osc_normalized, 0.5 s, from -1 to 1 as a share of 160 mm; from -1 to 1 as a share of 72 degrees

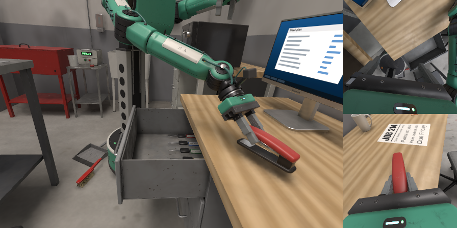R 909 -390 311, 75 -21 -62, -27 -96 0, 35. L 603 -60 649, 0 0 -100, 0 -100 0, 110. Camera 976 -849 532, -57 72 -39, 76 64 6

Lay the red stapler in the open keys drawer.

[-0.075, 0.006, 0.127, 0.000, 0.000, 0.000, 1.00, 0.000, 0.000, 0.000, 0.000, 0.000, 0.000, -1.00]
